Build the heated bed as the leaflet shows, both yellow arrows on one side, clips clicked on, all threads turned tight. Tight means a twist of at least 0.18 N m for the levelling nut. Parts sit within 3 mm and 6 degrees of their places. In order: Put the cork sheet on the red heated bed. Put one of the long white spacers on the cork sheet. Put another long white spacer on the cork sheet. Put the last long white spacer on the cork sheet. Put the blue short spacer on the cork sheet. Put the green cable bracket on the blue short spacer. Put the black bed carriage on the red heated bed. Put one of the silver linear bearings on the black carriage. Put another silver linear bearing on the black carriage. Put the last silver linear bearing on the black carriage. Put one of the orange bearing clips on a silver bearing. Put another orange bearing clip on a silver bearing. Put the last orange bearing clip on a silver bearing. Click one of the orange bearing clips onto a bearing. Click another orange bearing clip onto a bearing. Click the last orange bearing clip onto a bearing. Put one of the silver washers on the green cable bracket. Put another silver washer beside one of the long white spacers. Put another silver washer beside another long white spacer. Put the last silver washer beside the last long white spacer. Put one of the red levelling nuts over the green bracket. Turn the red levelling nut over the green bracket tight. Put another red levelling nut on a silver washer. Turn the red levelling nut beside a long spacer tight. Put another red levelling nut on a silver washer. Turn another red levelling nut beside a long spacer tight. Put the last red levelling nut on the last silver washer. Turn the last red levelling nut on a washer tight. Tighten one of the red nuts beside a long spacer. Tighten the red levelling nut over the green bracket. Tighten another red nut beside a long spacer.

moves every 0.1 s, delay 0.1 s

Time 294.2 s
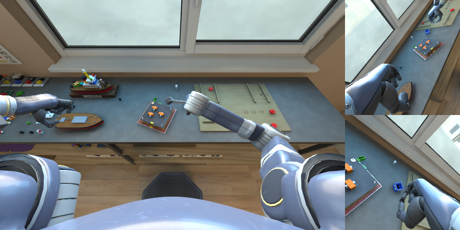C558 R515632342501600502510498599002t518533606i519558608m507544565r490541558l478541553e585604293 L395599310500600500452500412021t517478607i517428608m506457574r490460566l479461560e384592226 E500557

R449499497500486501500e471494522
R449499497500486501500e470493521
R449499497500486501500e469492519
R449499497500485500500e468491517
R449499497501486500500e467490515
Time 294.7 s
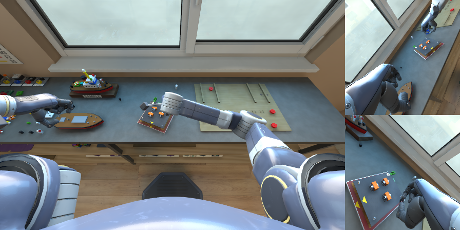C558 R486632341500600502483498599002t518533606i519558608m507544565r490541558l478541553e567599304 L395599310500600500452500412021t517478607i517428608m506457574r490460566l479461560e384591226 E500557

R449499497501486501500e466490512
R449500497500486501500e466490510
R452503497500486501500e467491507
R463514498500486501500e478497502
R476524498501487501500
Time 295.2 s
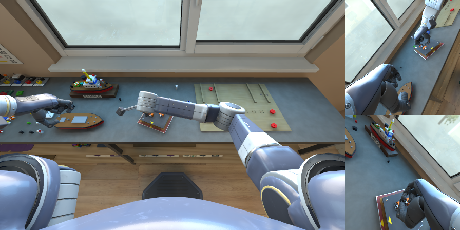C558 R462633340499600502460498592002t518533606i519558608m507544565r490541558l478541553e552595309 L395599310501600500452500412021t517478607i517428608m506457574r490460566l479461560e384592226 E500557

R490525499501491501500
R499520499500495501500
R502511500500498500500
hold
hold
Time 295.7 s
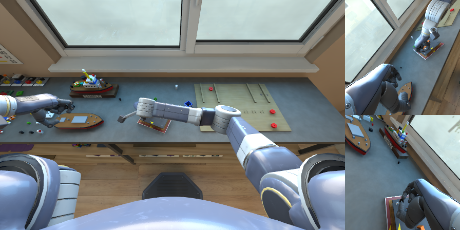C558 R457643340499600502450498586002t518533606i519558608m507544565r490541558l478541553e550598307 L395599310500600500452500412021t517478607i517428608m506457574r490460566l479461560e384592226 E500557

hold
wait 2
R502499499
hold
R502500499
hold
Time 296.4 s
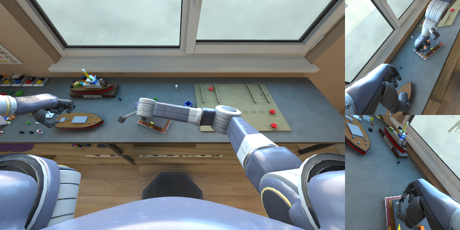C558 R457643340499600502450498586002t518533606i519558608m507544565r490541558l478541553e550598307 L395599310501600500452500412021t517478607i517428608m506457574r490460566l479461560e384592226 E500557

hold
hold
R500503499
R500507499501500500500
R500508500
R500507500501500500500t500503499i501495497r500501499
